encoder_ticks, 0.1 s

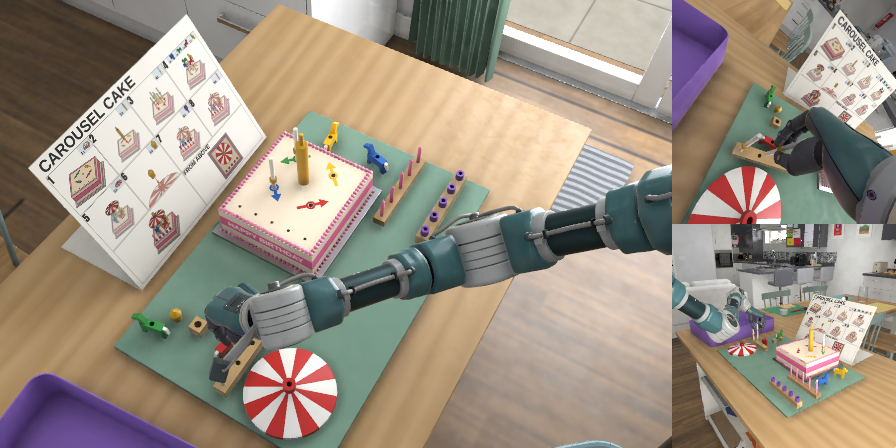R joints 41 21 -27 72 -1 -87 65, 670 -272 114, 0 -1 -100, 63 -77 1, 5, tips 15 37 124, 24 56 125, 6 59 125, -10 41 57, -22 41 52. Torso joints 785. Base. Camera 595 235 1143, -10 -56 -82, -99 17 0
2515,2291,1740,2868,2039,1053,2785,5,15,37,124,24,56,125,6,59,125,-10,41,57,-22,41,52,785,0,0,2048

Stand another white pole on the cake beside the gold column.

2489,2340,1774,2943,2063,1012,2766,0,16,45,122,23,53,124,6,54,123,-10,42,56,-21,41,51,785,0,0,2048
